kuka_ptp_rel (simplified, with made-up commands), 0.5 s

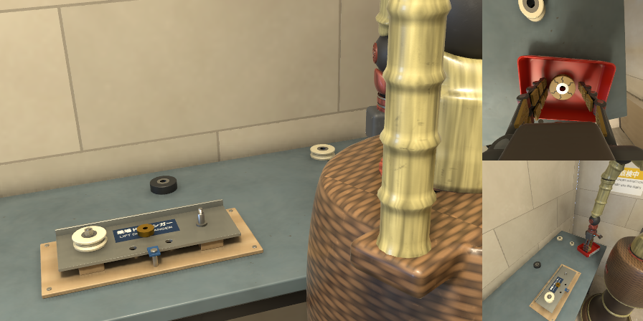R joints 43 16 51 107 1 6 -7, 308 -254 25, 0 0 -100, -59 -81 0, 71. Torso joints 362. Camera -308 605 557, 71 -58 -39, -65 -76 -5

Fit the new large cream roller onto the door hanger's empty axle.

PTP_REL {A1 0.13, A2 -2.36, A3 -1.02, A4 1.71, A5 -0.06, A6 1.65, A7 -0.06}
